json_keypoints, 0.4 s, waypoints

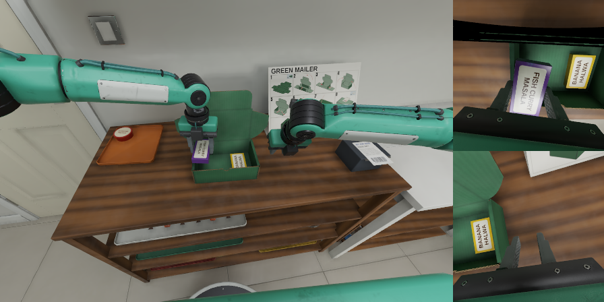R 543 -218 108, 43 -1 -90, -2 -100 0, 31. L 567 42 111, 0 0 -100, -13 -99 0, 54. Base. Head -5 45. Camera 137 -8 527, 70 -6 -71, -8 -100 0
{"right": {"points": [491.6, -216.8, 216.5, 543.4, -192.3, 108.1, 542.3, -242.8, 107.9]}, "left": {"points": [567.1, 41.5, 231.4, 562.1, 5.1, 111.4, 571.4, 78.4, 111.5]}, "base": [0.0, 0.0, 0.000], "head": [-0.081, 0.781]}

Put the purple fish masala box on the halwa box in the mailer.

{"right": {"points": [491.5, -217.2, 216.6, 543.3, -192.6, 108.2, 542.2, -243.1, 108.0]}, "left": {"points": [575.6, -77.6, 219.4, 575.7, -113.0, 99.4, 576.0, -42.0, 99.5]}}
